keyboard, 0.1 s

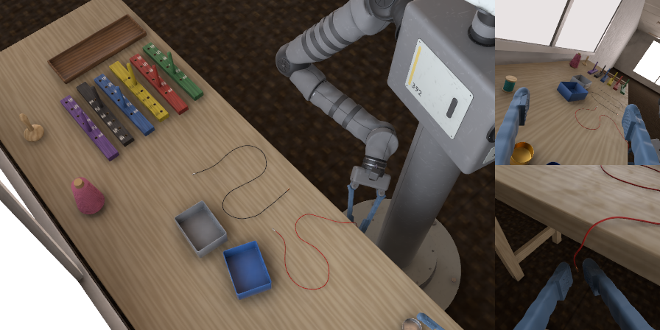R 220 1413 636, -29 53 -80, -95 -22 21, 16. L 261 1164 252, -87 7 48, 44 -29 85, 124. Camera 2149, -5 86 51, 100 6 0

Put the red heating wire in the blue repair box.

R> x16
